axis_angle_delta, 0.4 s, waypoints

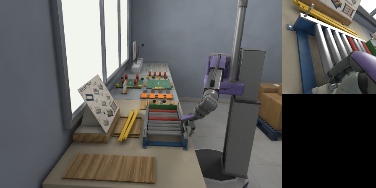R 209 740 89, -3 -5 -100, 87 -48 0, 30, tips 14 26 122, 24 72 123, 7 70 123, -8 30 72, -18 30 64. Base. Camera 132 1820 633, 29 -91 -29, -95 -31 1

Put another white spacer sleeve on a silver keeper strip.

position: 0.6 -1.2 5.5; rotation: -0.03 -0.02 -1.00 1.5; gripper: 3.0; thumb: 0.1 0.0 0.0; index: 0.0 -0.1 0.0; middle: 0.0 0.0 0.0; ring: 0.0 0.1 0.6; little: 0.0 0.2 0.7
base: 0.0 0.0 0.0
